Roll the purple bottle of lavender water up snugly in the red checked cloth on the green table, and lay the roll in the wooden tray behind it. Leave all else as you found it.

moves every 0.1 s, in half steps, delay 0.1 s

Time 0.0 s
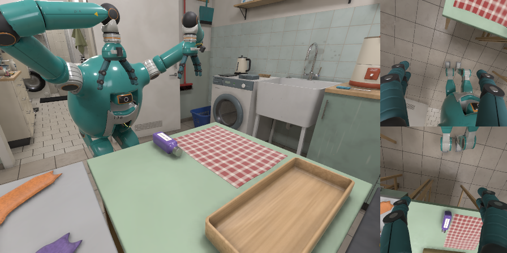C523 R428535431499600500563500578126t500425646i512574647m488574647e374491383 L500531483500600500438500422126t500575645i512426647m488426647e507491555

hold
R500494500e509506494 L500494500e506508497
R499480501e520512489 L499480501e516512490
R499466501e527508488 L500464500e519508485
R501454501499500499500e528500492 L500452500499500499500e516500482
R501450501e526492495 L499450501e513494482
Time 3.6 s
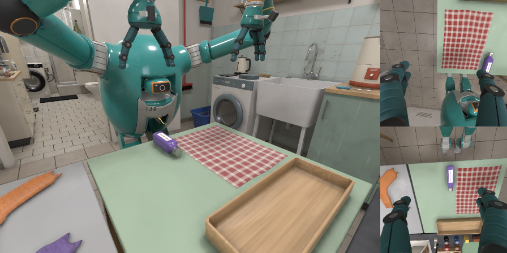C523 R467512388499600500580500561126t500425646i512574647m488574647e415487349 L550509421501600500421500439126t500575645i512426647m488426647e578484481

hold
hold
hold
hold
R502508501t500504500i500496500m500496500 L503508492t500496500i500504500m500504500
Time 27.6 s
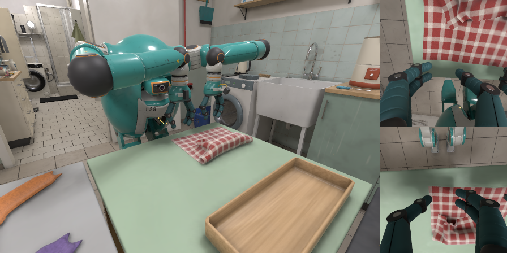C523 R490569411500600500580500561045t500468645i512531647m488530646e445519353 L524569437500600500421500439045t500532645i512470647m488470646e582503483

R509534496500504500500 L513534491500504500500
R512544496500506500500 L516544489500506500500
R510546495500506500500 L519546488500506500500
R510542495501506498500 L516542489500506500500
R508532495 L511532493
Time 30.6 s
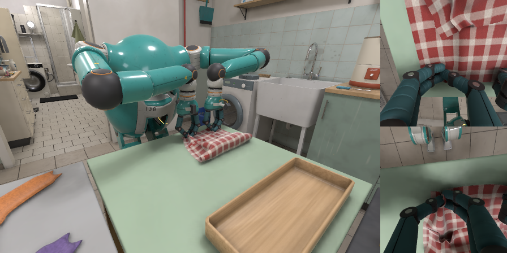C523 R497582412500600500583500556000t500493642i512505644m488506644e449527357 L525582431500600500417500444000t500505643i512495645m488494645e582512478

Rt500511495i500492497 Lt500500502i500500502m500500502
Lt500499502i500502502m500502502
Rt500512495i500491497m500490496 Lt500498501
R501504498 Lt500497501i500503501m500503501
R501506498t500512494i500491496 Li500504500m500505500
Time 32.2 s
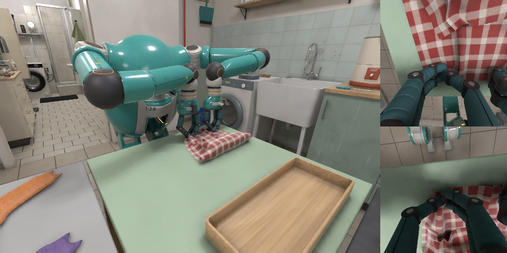C523 R498582413500600500583500556000t500493643i512505645m488506645e450527357 L524582430500600500417500444000t500500644i512498646m488499646e581512477

R503486495 L503484495
R506476490i500490495m500488495 L506476490
R513462482t500514493 L511464483
R519448474 L518454476
R524438465 L523444467
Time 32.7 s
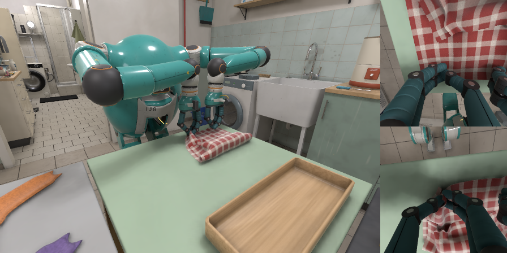C523 R500575410500600500583500556000t500494643i512505645m488506645e450522356 L526575428500600500417500444000t500500644i512498646m488499646e581508477

R527434458i500489495 L527438460t500505501i500498500m500497501
R534434446 L535438451
R540442436 L542446444i500498500
R545464429 L547466437t500502500m500498500e490482478
R552484421 L549486429t500501500m500499500
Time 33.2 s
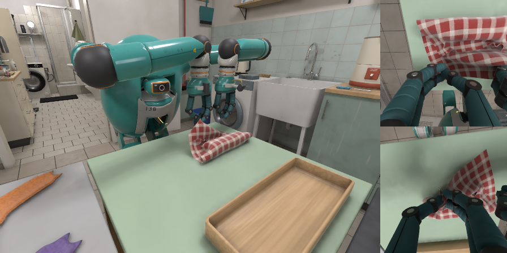C523 R509558396500600501583500556000t500494643i512505645m488506645e449512355 L535560415500600501417500444000t500504645i512496647m488497646e580501474

R552510421 L547510428i500501500
R551530426 L545528432
R543546439498500499500 L537540445
R531556454 L528546459t500501500
R520550472 L518536476
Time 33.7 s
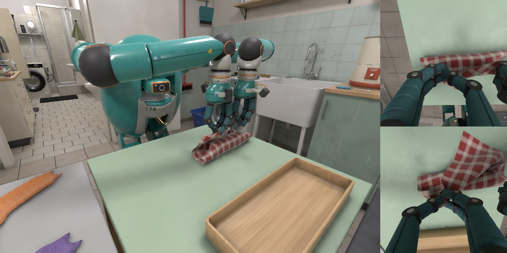C523 R521565377499600501583500556000t500494643i512505645m488506645e451516357 L547565398500600501417500444000t500504645i512497647m488497646e577506465

R511534486 L508522486
R504516493 L503510495m500499500
hold
hold
Lt500500499
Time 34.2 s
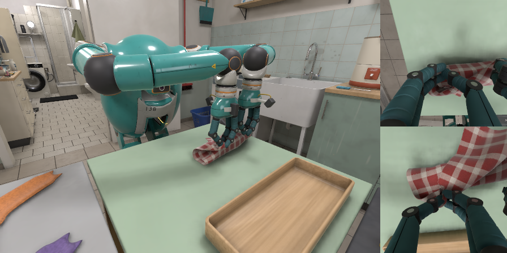C523 R523571374500600501583500556000t500494643i512505645m488506645e452518357 L549569395500600501417500444000t500504644i512497647m488497646e577508464

R500502500
Li500500499
hold
L496496502500498500500t500501500m500498501
L487486513500492500500t500505501i500495501m500494501
L472478525500486500500t500511501i500490501m500488501
L455476533500478500500t500513501i500488501m500486501
L441482534500470500500t500509501m500490501
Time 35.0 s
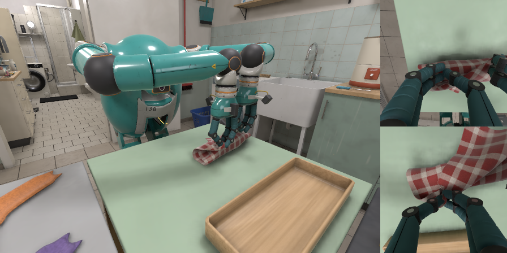C523 R523571374500600501583500556000t500494643i512505645m488506645e452518357 L544566399500600500422500438003t500511644i512491646m488491646e577506466

L430494532502466501500m500495500
L429508526502466501500m500499500e492492483
L435520521502468501500t500499500e489498476
L445526515502474501500t500499500m500501500e490512478
R500502500 L461528509500484500500
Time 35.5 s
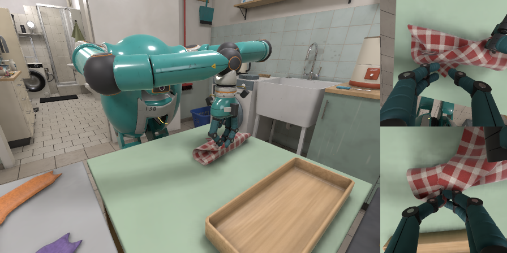C523 R523571374500600501583500556000t500494643i512505645m488506646e452518357 L525568406500600501445500416016t500517645i512485647m488484647e575505461

L479522503500492500500
Lt500499500i500501500m500501500
L500504500
hold
hold
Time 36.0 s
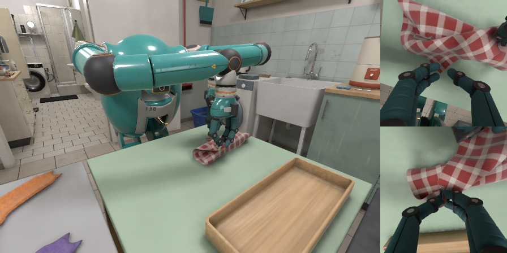C523 R523571374500600501583500556000t500494643i512505645m488506646e452518357 L523571407500600501448500414014t500516645i512485647m488485647e575507460

L500504500
L503516499500498500500
L504528500500496500500
L507534500500494500500
L507536500500494500500
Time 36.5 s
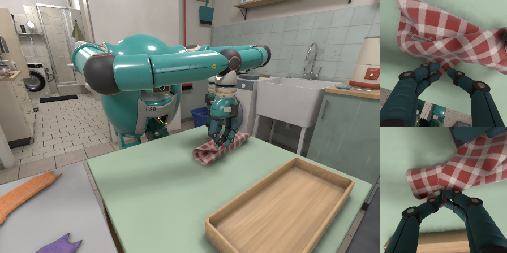C523 R523571374500600501583500556000t500494643i512505645m488506646e452518357 L524576407500600501451500413013t500516645i512485647m488485647e575510460

L506534499500496500500
L503526499500496500500
L503516499
L503508499
L500508500
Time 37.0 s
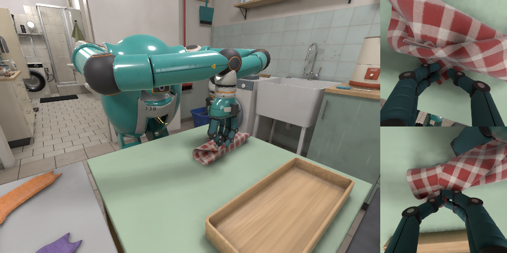C523 R523571374500600501583500556000t500494643i512505645m488506645e452518357 L524582407500600501453500412013t500515645i512486646m488485646e575513460

L500506500
Lt500501501i500499500
hold
L502506501
hold
R499500502 L502506504500504500500
R496496507 L504506509500510500500i500499501
R492492514 L505506518500518500500
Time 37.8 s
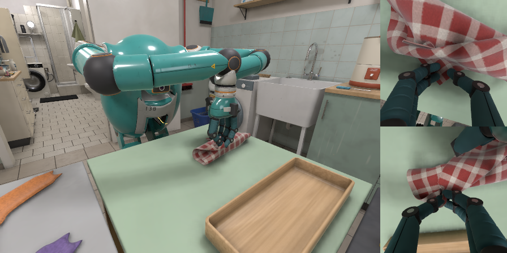C523 R523571374500600501583500556000t500494643i512505645m488506645e451518357 L525582407499600500450500413013t500516645i512486646m488486646e575513461

R486488522e494488494 L507506526501526498500t500501501
R482484529 L510506532501532498500
R480484532 L510508537500536500500
R479488534 L509508534502536501500
R477494537 L509508534503536499500
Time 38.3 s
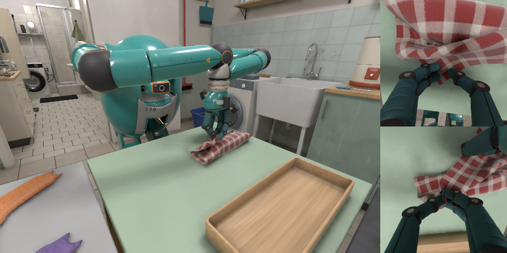C523 R518567382500600500583500556000t500494643i512505645m488506645e450516356 L527582415499600499427499431014t500516646i512486647m488486646e579513468

R475498541 L509508534501538498500m500499501
R473502542 L509508534501536498500i500498500
R472508544 L509508534503536499500m500498501
R472514544 L509508534503534499500t500499500e507490526
R472520544 L509508531503534499500i500500501
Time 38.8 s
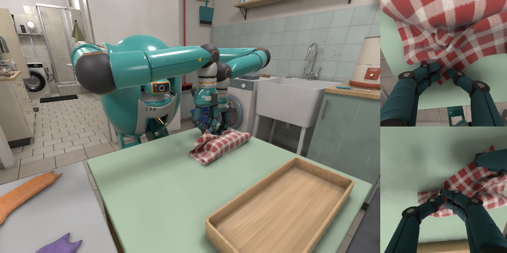C523 R511568394500600500583500556000t500494643i512505645m488506645e448518355 L529582423500600499409499459014t500516646i512485647m488487646e581511475

R471522546 L510508530503534499500i500501500m500497501
R470526545502500501500 L511508531503534499500
R471528543 L511508531501534498500
R473528542 L510508530501534498500t500501500
R473530542 L510508530502532501500m500496501
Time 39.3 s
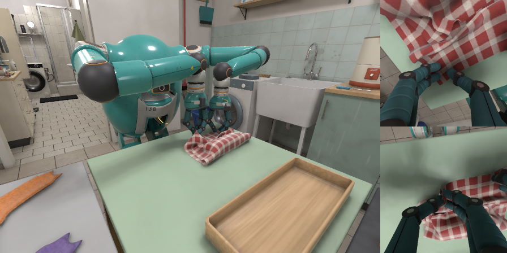C523 R502576407500600500583500556000t500494643i512505645m488506645e449523356 L531582430500600499400500492012t500515645i512486647m488487646e582509482

R474530538 L510506525502530501500
R480522528 L509506520501524498500
R488514519 L505506515501516498500i500499500
R495506508
R499502502 L502506504502502501500m500496501
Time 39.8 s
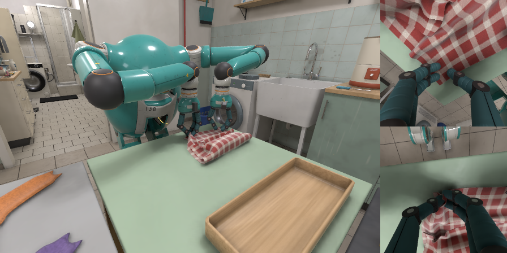C523 R498580413500600500583500556000t500494643i512505645m488506645e450527357 L532582433500600499400500507013t500515645i512486646m488485646e583508486

Lt500502501
Lm500496502
hold
Lm500497502
hold
R499502502 L498508511
R497502505 L494508517
R496502507 L491508522
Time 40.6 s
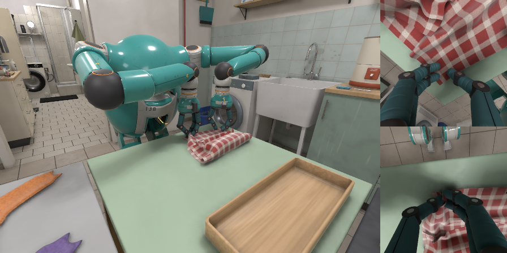C523 R498581413500600500583500556000t500494643i512505645m488506645e450527357 L532582434500600500400500507013t500516645i512485646m488485647e583508487

R496500507 L491506522t500505501i500497501m500494502
R497500505 L492498516500496500500t500510500i500493500m500489501
L495486508500492500500t500506500i500498500m500492501
L497474501500482500500t500510500i500491500m500485500
L497468498502474501500t500510500i500488500m500489499e498476499
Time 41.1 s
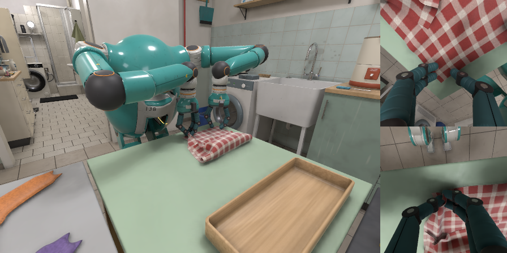C523 R497581414500600500583500556000t500494643i512505645m488506645e450528358 L530580438500600500400500503027t500523646i512481647m488477648e583507489

L494472499502468501500t500508500i500489500m500493499
L492478497500464500500m500498499
L492482497500462500500m500501500
L492484497500462500500m500501500
L492484497500462500500
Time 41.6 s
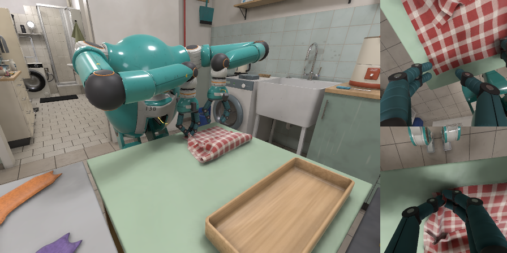C523 R497581414500600500583500556000t500494643i512505645m488506645e450528358 L528573437500600500406500467045t500532646i512470647m488469647e583503487

L492482497500464500500
L495486497500470500500
L497490498502476501500
L498494499502486501500
hold
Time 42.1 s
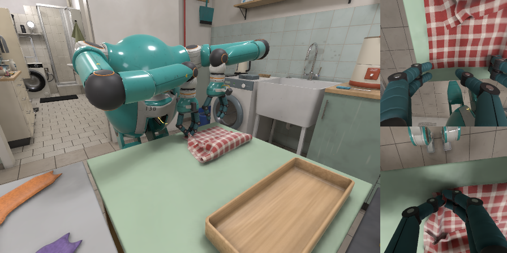C523 R497581414500600500583500556000t500494643i512505645m488506645e450528358 L527569437500600500417500445045t500532646i512470647m488469647e582502486

hold
L500502500i500499500m500499500
L497520498
L494544494
L495558492
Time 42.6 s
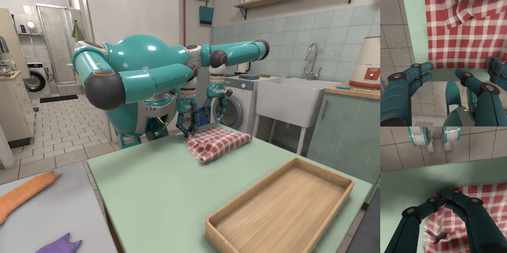C523 R497581414500600500583500556000t500494643i512505645m488506645e450528358 L526574436500600500417500444046t500532646i512469647m488469647e582505484

L496558491
L497540493
L498520499
L500510500
L500508500
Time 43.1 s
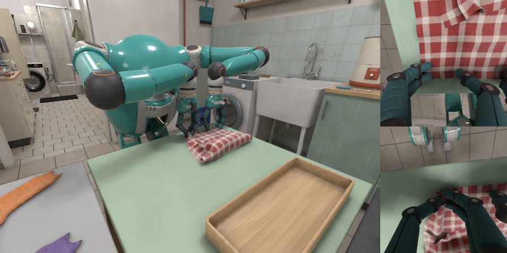C523 R497581414500600500583500556000t500494643i512505645m488506645e450527358 L526582435500600500417500444046t500532646i512469646m488468646e582511482

L500506500t500501500
L500504500t500498500i500502501m500502501
L498504499t500494499i500504500m500504500
L495504497t500487496i500509498m500510498
L493504496t500480493i500515496m500516496
L495504497t500482494i500515496m500515496
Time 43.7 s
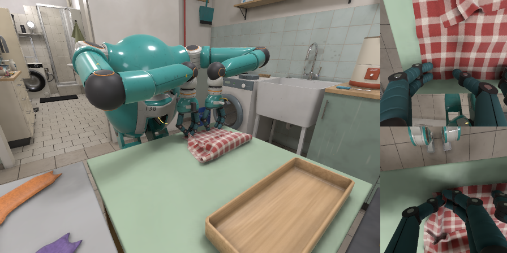C523 R497581414500600500583500556000t500494643i512505645m488506645e450528358 L525582434500600500417500444026t500520642i512476645m488477645e582511480

L495502497t500487497i500512498m500512498
L495500497t500509505i500495503m500495503
L495502497t500509506i500494504m500495504
L495504497t500501502i500501501m500501501
L495508497t500487496i500508498m500508498
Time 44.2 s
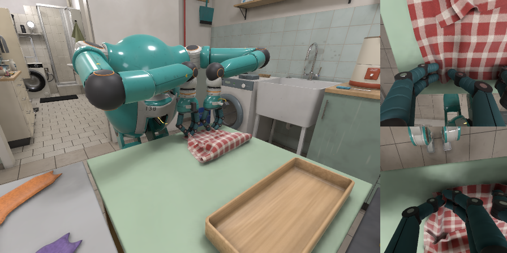C523 R497581414500600500583500556000t500494643i512505645m488506645e450527358 L524582433500600500417500444017t500516644i512482645m488483645e582512479

L495508497t500484494i500511497m500511497
L495504497t500487495i500510497m500510497
L495502497t500492497i500508498m500508498
L495504497i500506499
L495504497t500493497i500506499m500507498
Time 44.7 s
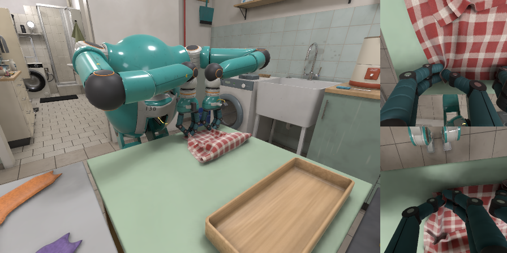C523 R497581414500600500583500556000t500494643i512505645m488506645e450528358 L522583432500600500417500444000t500504640i512492643m488491643e581512477

Lt500492497i500507499m500508498
hold
Li500507498
Lt500491495i500508497m500509497
hold
L500502500
L500494500
R502494497 L501486498
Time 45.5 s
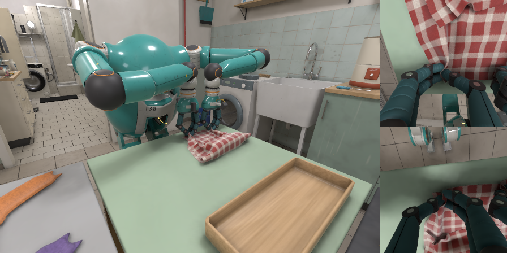C523 R497581414500600500583500556000t500494643i512505645m488506645e450528358 L522582432500600500417500444000t500505641i512492644m488492644e581512476

R506482494 L503478495t500490495
R508468491 L506466490
R511458486 L510456485
R511462486e500468493 L508460484m500509497
R506474490 L505470489
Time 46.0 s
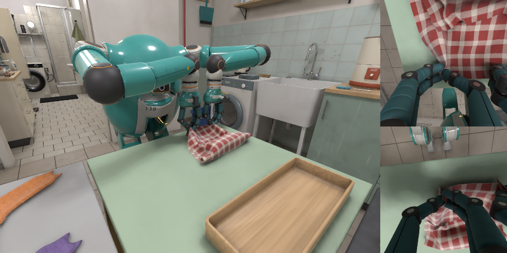C523 R500572411500600500583500556000t500494643i512505645m488506645e450522357 L524572429500600500417500444000t500505642i512492644m488492644e581507477

R503486495 L503484495i500508497
Lm500510496
L500500500t500489495
L500500500i500509497
R500500500
R505492492 L506494494
R514480481 L511486486t500488494i500510496m500511496
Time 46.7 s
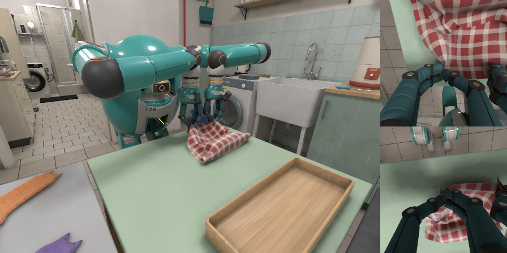C523 R500570410500600500583500556000t500494643i512505645m488506645e450520356 L525570428500600500417500444000t500505642i512493645m488492645e581506477

R524464465 L523468472
R532448452 L534452460
R543444439 L545448450e495470497
R549456434 L551458442m500511495
R555476428 L553476434
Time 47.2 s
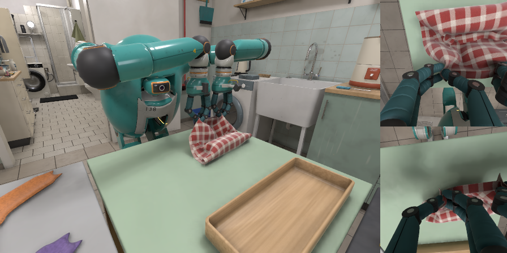C523 R510558396500600501583500556000t500494643i512505645m488506645e450512356 L534559417499600500417500444000t500505643i512493645m488492645e580500476

R558496426 L555496431
R556520429498500499500 L551518433
R552538431 L548534438
R540550447 L538546451
R531556463 L527550465
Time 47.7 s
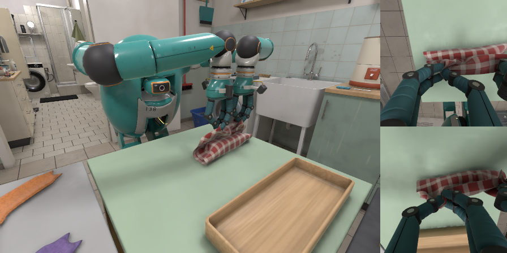C523 R524564378499600501583500556000t500494643i512505645m488506645e454515358 L548565400499600501417500444000t500505643i512493645m488492645e578505468

R518550478 L516540479
R509534489 L509526489
R505516496 L503512495
L501504498498500499500
hold
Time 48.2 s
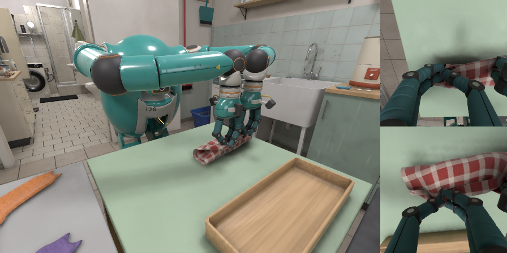C523 R527572375500600501583500556000t500494643i512505645m488506645e455519359 L550571397500600500417500444000t500505643i512493645m488492645e578509466

hold
R501500498 L503500499
R503500495t500509495i500493497m500492496 L504500498t500492496i500507497m500508497
R503500495t500498499i500503500m500502499 L503500495t500503500i500498500m500499499
R505498496t500493502i500507502m500506501 L503498495t500509502i500494501m500495501
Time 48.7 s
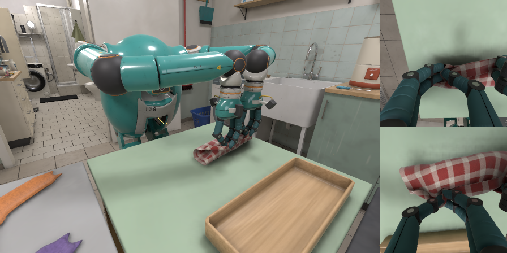C523 R527572374500600501583500556000t500493643i512505645m488507645e455519359 L551571396500600500417500444000t500505643i512493645m488492645e577509466

R507490493498494499500t500483502i500517501m500516501 L507488493500494500500t500520503i500484502m500485502
R509480489498484499500t500490503i500511502m500509502 L509478489500484500500t500511503i500492502m500492502
R508474491500474500500t500488501i500513501m500512501 L506476487499474502500t500513501i500488501m500488501e495480492
R506474494501468498500t500485500i500515500m500515500 L502478489500468504500t500514500i500485500m500485500e498486496
R503482499500464496500t500478500i500522500m500522500e494486494 L499484494500464504500t500522500i500478500m500478500e497494501
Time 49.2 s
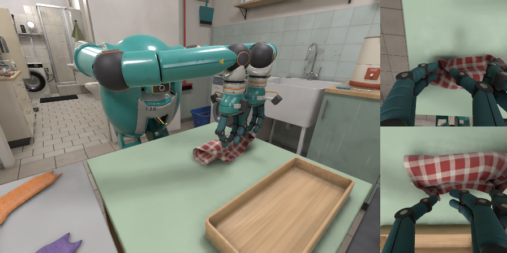C523 R529567372501600501572499569031t500476646i512523647m488523647e456516360 L552566394498600500428499431031t500525646i512477647m488477647e577506464

R498490503501464494500t500480500i500521500m500521500e491490492 L494490499500464504500t500520500i500480500m500480500
R499490513501462494500i500514500m500522499 L488492497499464506500t500518500
R499490516500460493500m500521499 L483498497500462507500t500515499
R498490511499460494500m500516498 L485498498501462506500t500511499
R494494506500462496500m500503500 L488494500500464504500t500501500
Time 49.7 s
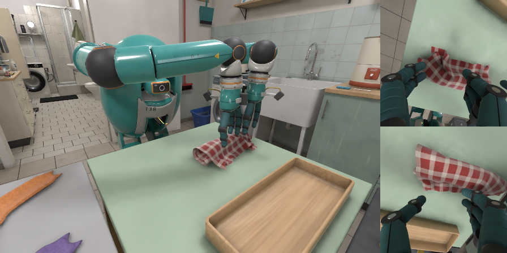C523 R528564374506600503540495592074t500456646i512543647m488550646e453514358 L550564393493600497460494409076t500550645i512457647m488457647e577506466

R495494504501464494500m500496500 L490494501500464504500t500497500
R495492504501464494500 L490494501500462504500t500495500
R495494508500464496500m500496500 L488496500500464507500
R494498510500464496500m500498500 L487498501500464507500
R494502510500462493500 L485502502501462506500
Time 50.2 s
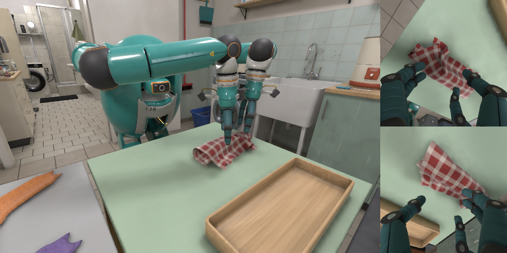C523 R527563375510599507510493599071t500456646i512543647m488545646e450515356 L547563393490599493491493401071t500545645i512457647m488457647e578505467

R491504511498462492500 L481504500501462506500
R491504511497464493500 L479506499502464508500
R493504512499464494500 L481506500502464508500
R493504512500464493500 L480504502502464508500
R491506511500464493500e485502493 L480504502502464508500e501496503
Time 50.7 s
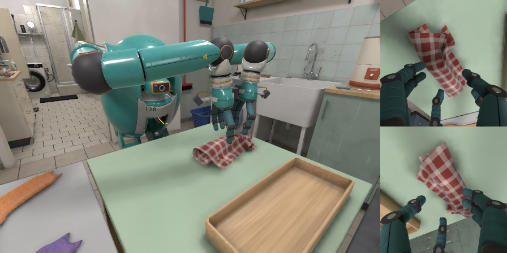C523 R525564378514599509474494596071t500456646i512543647m488544646e446518354 L541564393486599490526494404071t500545645i512457647m488457647e578506468

R491506511497462493500 L479504499503464507500
R493504512497464493500 L479504499501464506500
R493506512500464493500 L480506502500464507500
R491504511500464493500 L483506501502464508500
R494502510499472494500 L486504500501470506500
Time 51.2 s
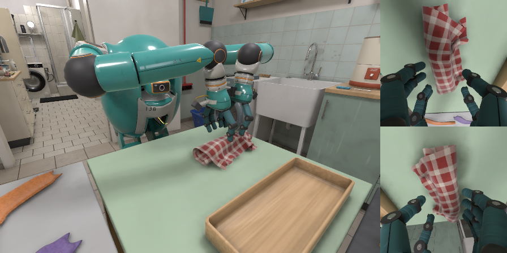C523 R523565382517598513442499582071t500456646i512543647m488544646e443519353 L536565393484598487558498418071t500545645i512457647m488457647e578506468

R496502507499480497500 L488502500500480504500
R498502503499488497500 L494500501501490503500
hold
L498500499
hold
